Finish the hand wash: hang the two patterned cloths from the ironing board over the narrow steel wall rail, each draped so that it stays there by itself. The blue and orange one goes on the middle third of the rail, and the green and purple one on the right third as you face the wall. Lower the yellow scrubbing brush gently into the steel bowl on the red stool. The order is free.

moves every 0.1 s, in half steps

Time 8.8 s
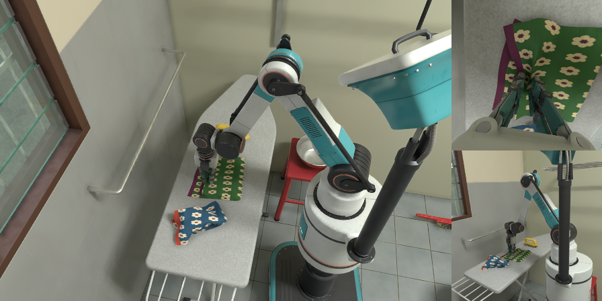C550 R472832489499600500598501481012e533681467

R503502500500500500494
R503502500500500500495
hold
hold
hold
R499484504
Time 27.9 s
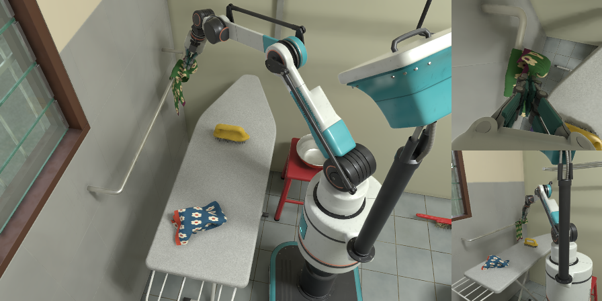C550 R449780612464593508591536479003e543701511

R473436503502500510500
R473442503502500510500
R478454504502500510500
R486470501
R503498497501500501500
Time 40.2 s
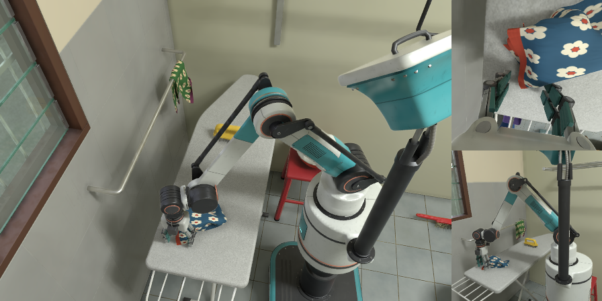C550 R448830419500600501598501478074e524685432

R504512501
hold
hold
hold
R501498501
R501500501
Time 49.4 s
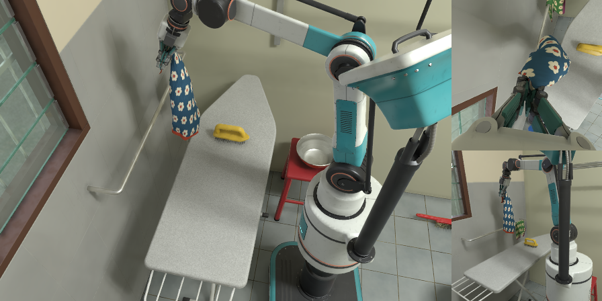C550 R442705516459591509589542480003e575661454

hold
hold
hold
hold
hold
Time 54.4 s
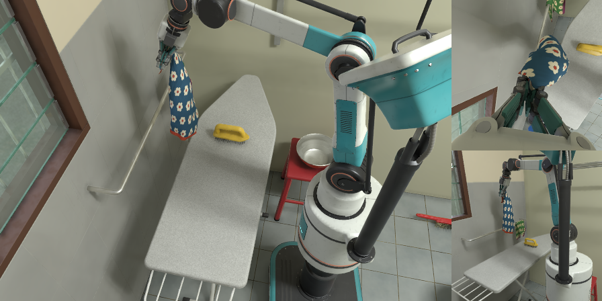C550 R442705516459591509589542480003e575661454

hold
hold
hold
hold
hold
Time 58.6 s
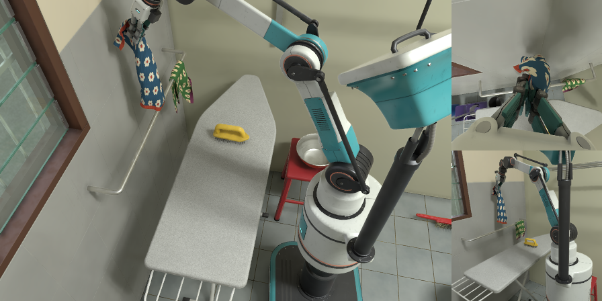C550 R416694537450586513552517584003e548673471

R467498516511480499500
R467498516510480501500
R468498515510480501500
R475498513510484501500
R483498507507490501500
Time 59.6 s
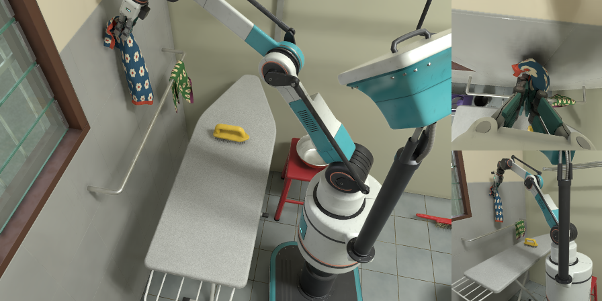C550 R406694543448585512533507594003e535683479

hold
hold
hold
hold
hold
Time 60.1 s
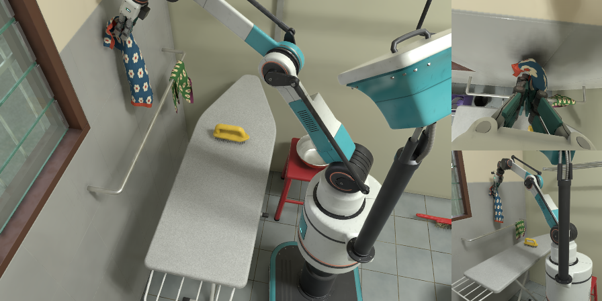C550 R406694543448585512533507594003e535683479

hold
hold
hold
hold
hold
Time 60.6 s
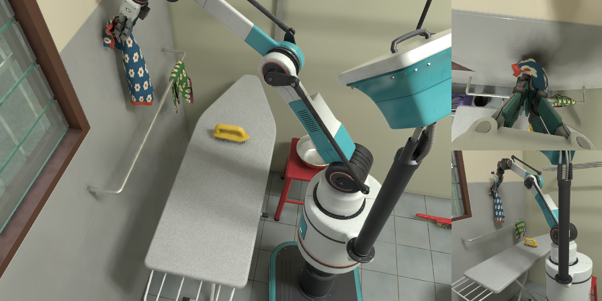C550 R406694543448585512533507594003e535683479

hold
hold
hold
hold
hold
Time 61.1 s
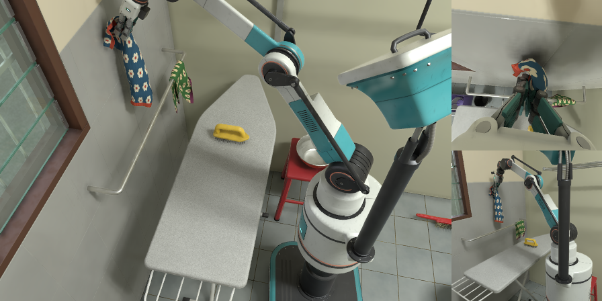C550 R406694543448585512533507594003e535683479

hold
hold
hold
hold
hold
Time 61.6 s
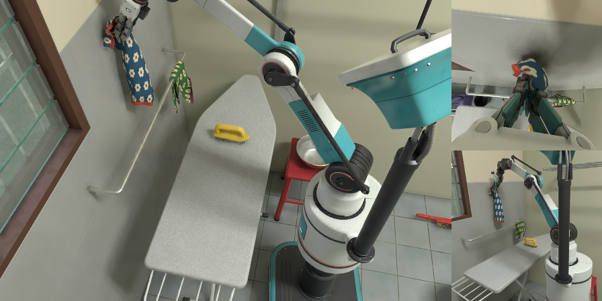C550 R406694543448585512533507594003e535683479

hold
hold
hold
hold
hold
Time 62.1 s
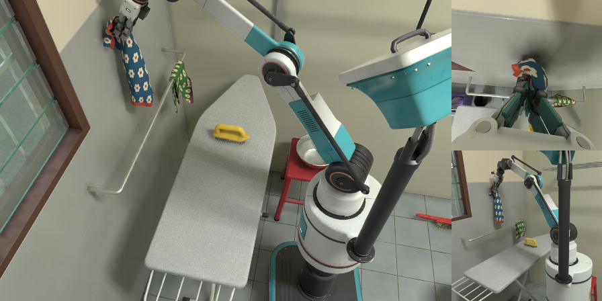C550 R406694543448585512533507594003e535683479

hold
hold
hold
hold
hold
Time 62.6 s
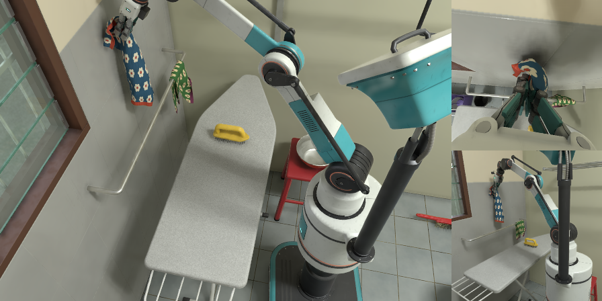C550 R406694543448585512533507594003e535683479

hold
hold
hold
hold
hold
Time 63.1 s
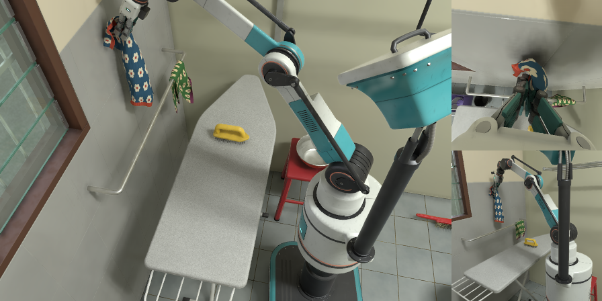C550 R406694543448585512533507594003e535683479

hold
hold
hold
hold
hold
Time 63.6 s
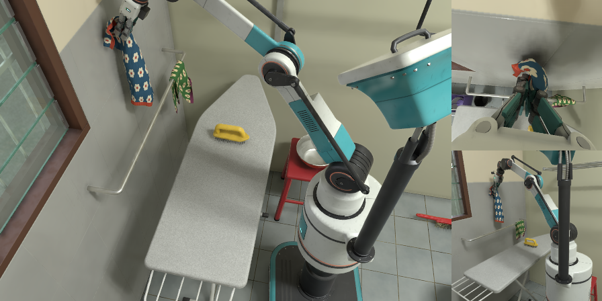C550 R406694543448585512533507594003e535683479

hold
hold
R496510499
R486526501
R482542502
R486552504
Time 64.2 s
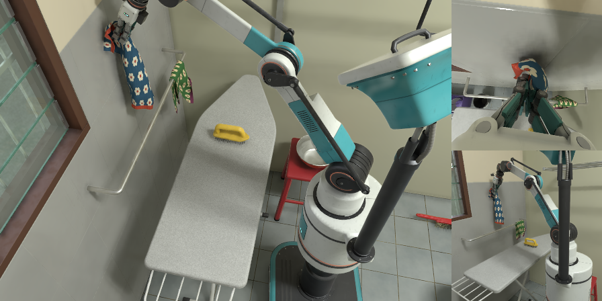C550 R403700544448585512533507594003e535684478

R497558500
R503562497
R507566495
R507572495500500497500
R508580497498500496500
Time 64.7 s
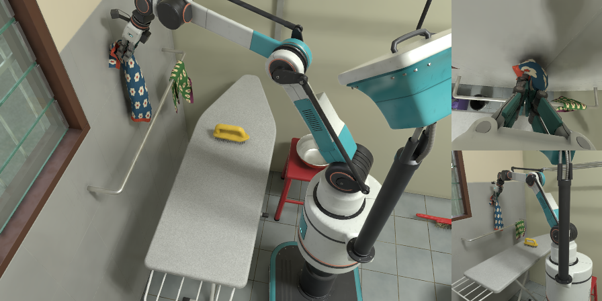C550 R402720544448585512533507594003e540679475

R510584495498500496500
R512588495498500496500
R515588495500500494500
R514590496500500494500
R514590494500500494500
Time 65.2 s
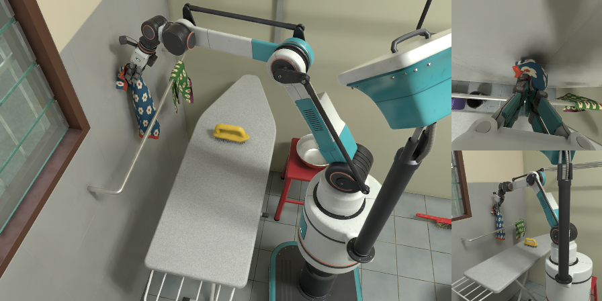C550 R405745543451586511534507594003e541678475

R519588493500500494500
R528584493500500494500
R545574489498500493500
R559560485498498493500
R573544482498498493500
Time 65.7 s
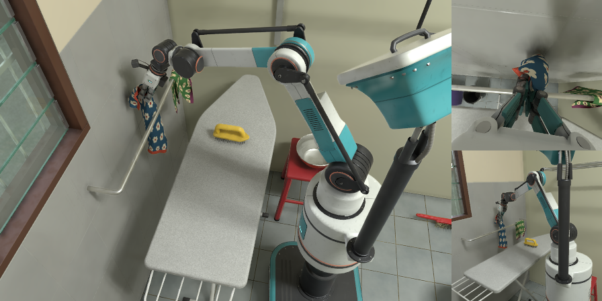C550 R414768541455589510534506594003e542677475

R580534480498500493500
R578532481498500493500
R570536482498500493500
R559548485498500493500
R545558489498500490500
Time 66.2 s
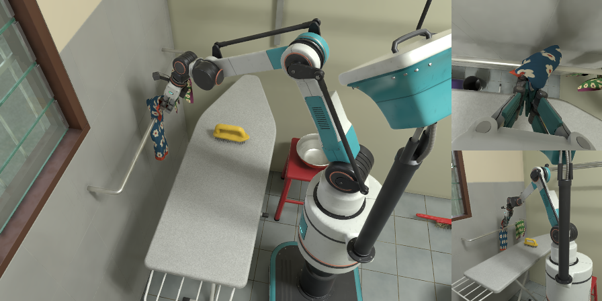C550 R434780537460591509534506594003e550672472

R527564494498500490500
R512566495498500493500
R503566497498500493500
R499566499498500493500
R494564500498500493500
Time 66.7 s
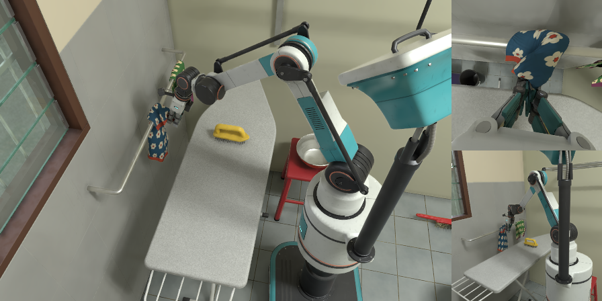C550 R437799536466594507534505594003e542678477

R494560500498500493500
R497548500500500494500
R499532499
R500514497
hold
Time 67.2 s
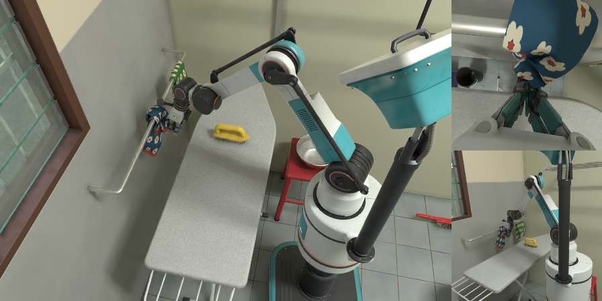C550 R435811536469595507535504594003e535684481

hold
hold
hold
hold
hold
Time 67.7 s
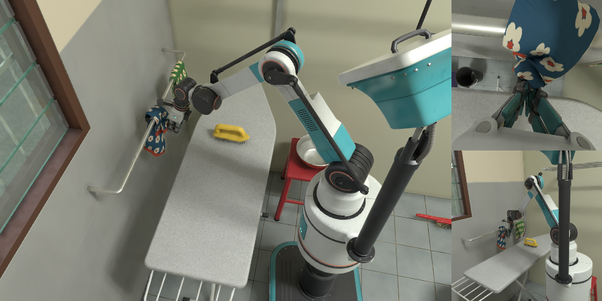C550 R435811536470595507535504594003e535684481

hold
hold
hold
hold
hold
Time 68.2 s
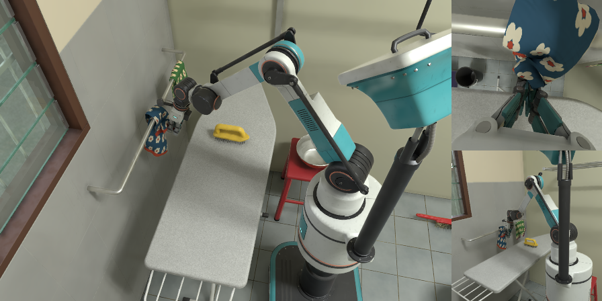C550 R435811536470595507535504594003e535684481

hold
hold
hold
hold
hold
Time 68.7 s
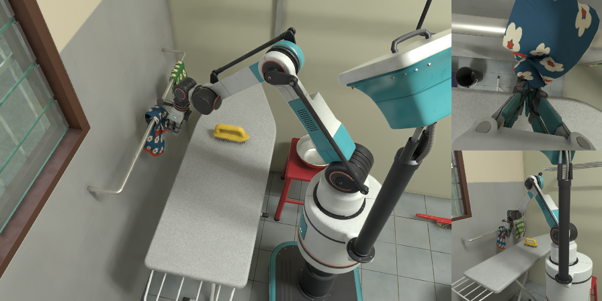C550 R435811536470595507535504594003e535684481

hold
hold
hold
hold
hold
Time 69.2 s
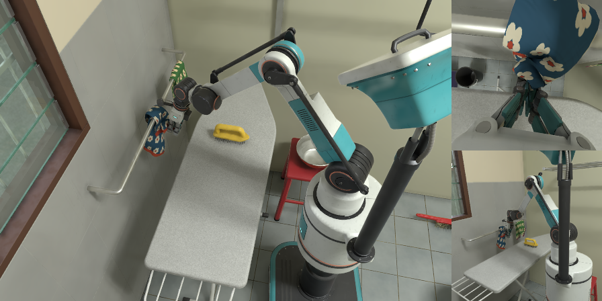C550 R435811536470595507535504594003e535684481

hold
hold
hold
hold
hold
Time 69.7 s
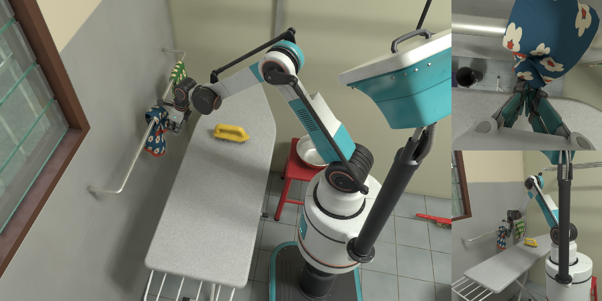C550 R435811536470595507535504594003e535684481

hold
hold
hold
hold
hold
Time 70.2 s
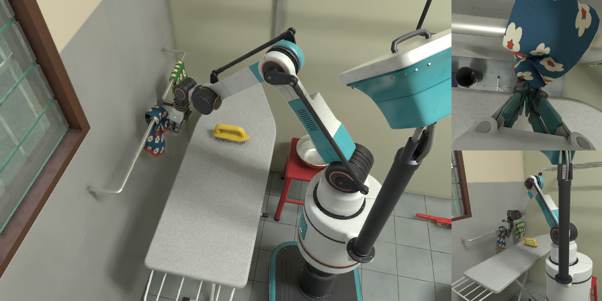C550 R435811536470595507535504594003e535684481

hold
hold
hold
hold
hold
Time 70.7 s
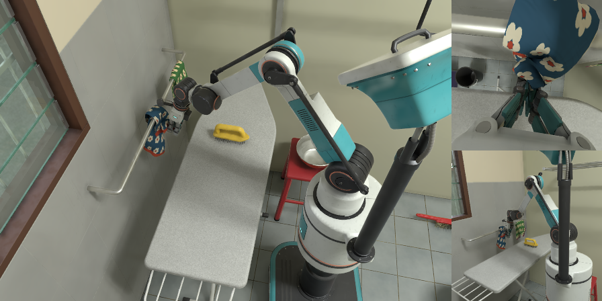C550 R435811536470595507535504594003e535684481

hold
hold
hold
R501512499
R501528499
R501540499
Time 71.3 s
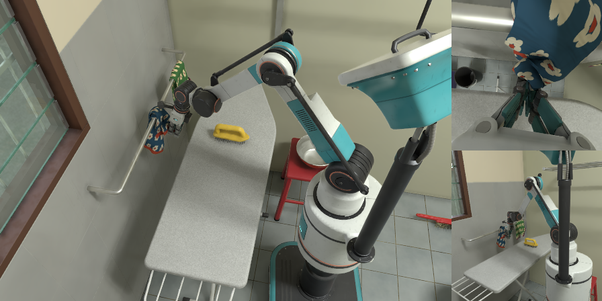C550 R435815536469595507535504594003e534686482

R501546499
R501550499
R501548499
R501538499
R501526499
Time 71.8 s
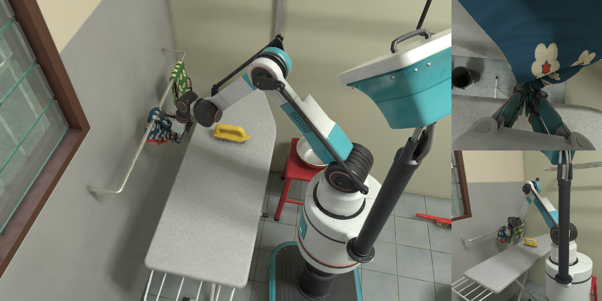C550 R435828537469595507535504594003e528693486

R501512499
hold
hold
hold
hold
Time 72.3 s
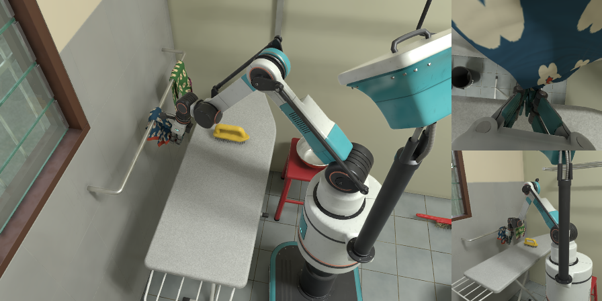C550 R435830537470595507535504594003e527694486

hold
R500496497
hold
hold
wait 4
R501480499
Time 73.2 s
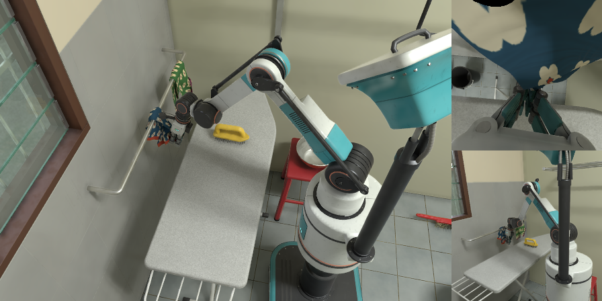C550 R435829537470595507535504594003e527694486

R503460497
R505438497
R504422498500500500500
R504414498
R503412497
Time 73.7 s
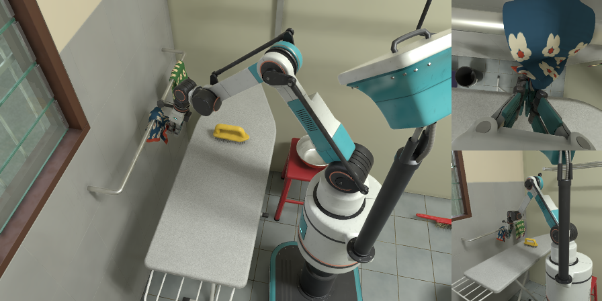C550 R435811536470595506535505594003e535685482

R503412497500500500500
R503412497
R501410499
R499412499
R492414500502500504500
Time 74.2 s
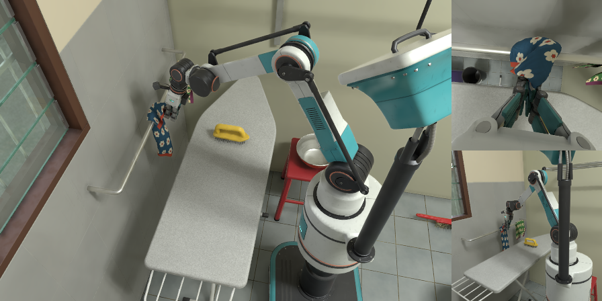C550 R435787536470595506535505594003e544676476

R485416502
R476420503502500507500
R469424505502500510500
R464430508502500510500
R462438506502500510500
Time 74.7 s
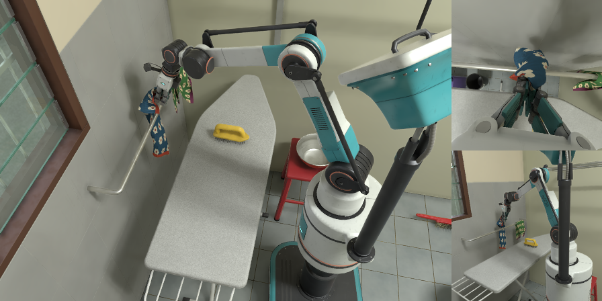C550 R427767538464593508534506594003e548673473

R469454505502500507500
R482470502503500505500
R499496499
R518520495499500499500
R534540492498500496500
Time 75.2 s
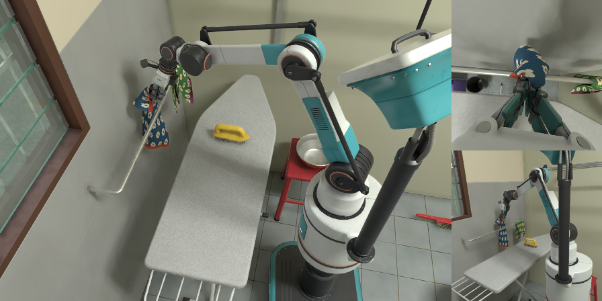C550 R426766539463592508534506594003e548673473

R541552491498500493500
R542560489500500492500
R539562489500500492500
R531564490498500493500
R522564493498500493500
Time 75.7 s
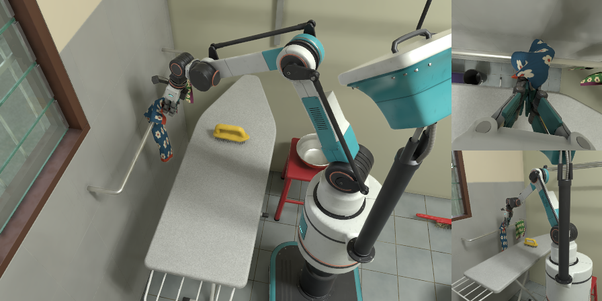C550 R435784536469595507535505594003e547674474

R515566495
R508566497
R504564498
R500564500
R499564499
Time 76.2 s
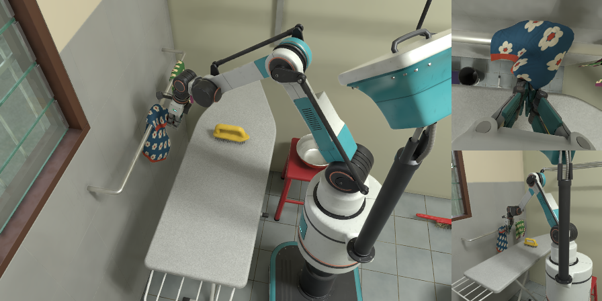C550 R436803536470595507535504594003e540680478

R499564499
R499562499
R499558499
R501546499
R501532499
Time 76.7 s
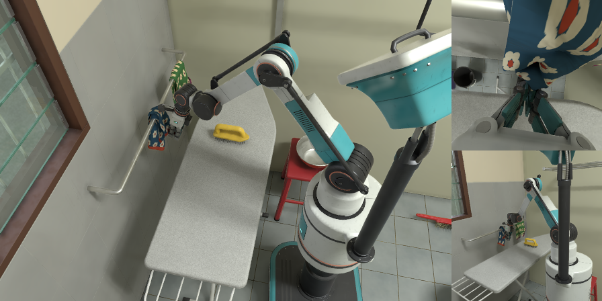C550 R435819536470595507535504594003e532688483

R501514499
hold
hold
hold
hold
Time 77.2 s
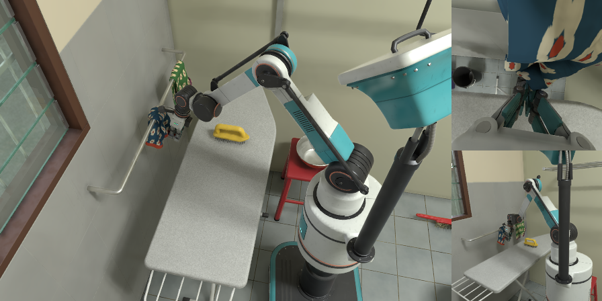C550 R435820536470595507535504594003e531689484

hold
hold
hold
hold
hold
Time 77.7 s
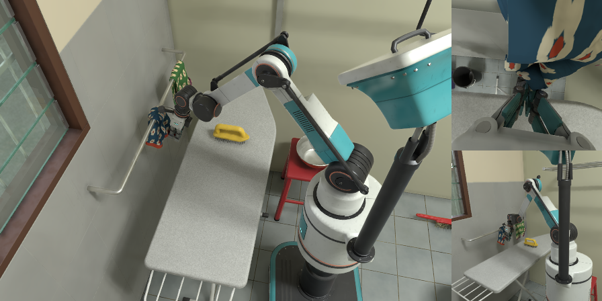C550 R435820536470595507535504594003e531689484

hold
hold
hold
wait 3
R505496497500500500519
R508496497500500500540
